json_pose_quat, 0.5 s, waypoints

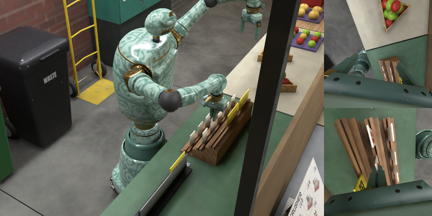R 450 -171 159, 0 0 -100, -98 17 0, 3. L 494 339 397, 0 0 -100, 78 -62 0, 110. Base. Camera 749 -1607 1297, -30 75 -60, 93 37 0
{"right": {"position": [0.450, -0.171, 0.159], "rotation": [0.001, -0.642, 0.766, 0.000], "gripper": 0.003}, "left": {"position": [0.494, 0.339, 0.397], "rotation": [0.001, 0.901, 0.433, 0.002], "gripper": 0.110}, "base": [0.000, 0.000, 0.000]}

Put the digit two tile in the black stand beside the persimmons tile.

{"right": {"position": [0.432, -0.237, 0.240], "rotation": [0.000, -0.642, 0.766, -0.001], "gripper": 0.000}}
